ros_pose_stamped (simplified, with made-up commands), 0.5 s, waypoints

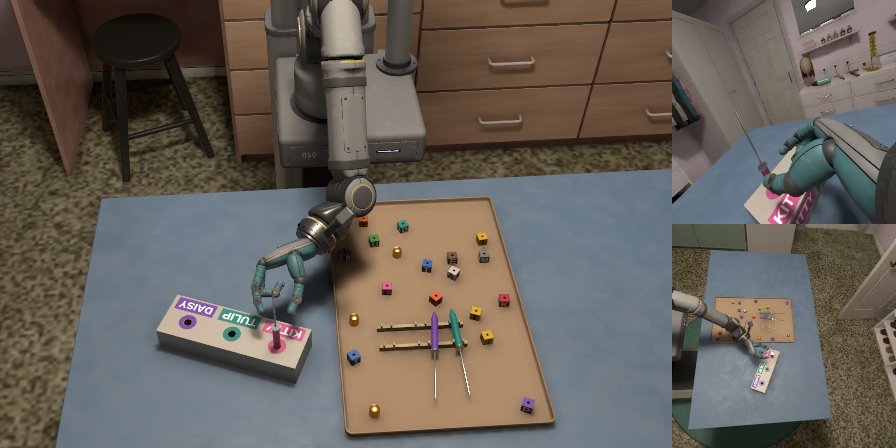R 625 -115 936, 90 -11 -41, -10 -99 4, 19, tips 12 17 104, 13 61 106, 5 36 62. Base. Camera 1356 -87 1852, -70 6 -71, 8 100 0
pose: {position: {x: 0.6249, y: -0.1151, z: 0.9364}, orientation: {x: 0.840, y: -0.029, z: 0.539, w: 0.044}}
gripper: {position: 0.0191}
thumb: {thumb_x: 0.0121, thumb_y: 0.0172, thumb_z: 0.1044}
index: {index_x: 0.0125, index_y: 0.0615, index_z: 0.1056}
middle: {middle_x: 0.0048, middle_y: 0.0364, middle_z: 0.0621}
base: {forward: 0.0000, left: 0.0000, turn_left: 0.000}

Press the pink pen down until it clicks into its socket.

pose: {position: {x: 0.6268, y: -0.1191, z: 0.9507}, orientation: {x: 0.961, y: 0.059, z: 0.271, w: 0.001}}
gripper: {position: 0.0195}
thumb: {thumb_x: 0.0123, thumb_y: 0.0171, thumb_z: 0.1044}
index: {index_x: 0.0121, index_y: 0.0617, index_z: 0.1054}
middle: {middle_x: 0.0047, middle_y: 0.0366, middle_z: 0.0624}
base: {forward: 0.0000, left: -0.0001, turn_left: 0.001}
